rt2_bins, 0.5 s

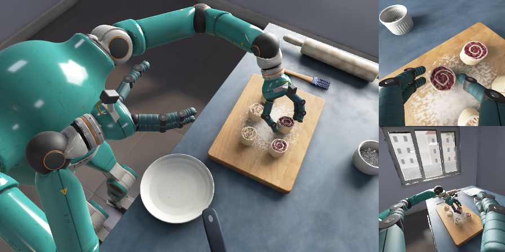R 387 77 348, 32 94 -7, 94 -33 -9, 126, tips 0 -75 146, 12 74 147, -12 74 147. L 600 366 49, 57 -26 -78, -52 -85 -10, 60, tips 0 39 145, 12 -38 147, -12 -38 147. Camera 643 -237 827, -30 47 -83, 85 53 0

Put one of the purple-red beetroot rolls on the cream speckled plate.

0 128 128 128 128 128 128 0 128 128 128 128 128 128 128 128 128 128 128 126 128 128 128 192 128 120 127 128 134 127 128 134 127
